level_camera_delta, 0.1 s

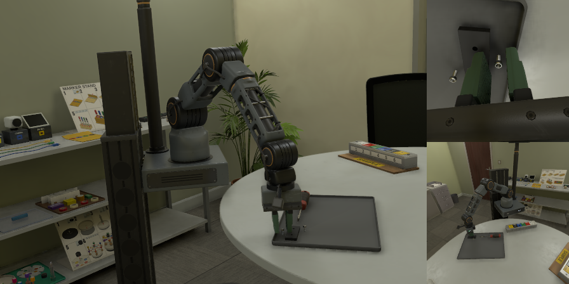R 147 455 1108, 1 100 -1, -100 1 3, 21. Base. Camera 483, -1 20 98, 100 7 0

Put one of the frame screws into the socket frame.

R500500500500500500486 B500500500
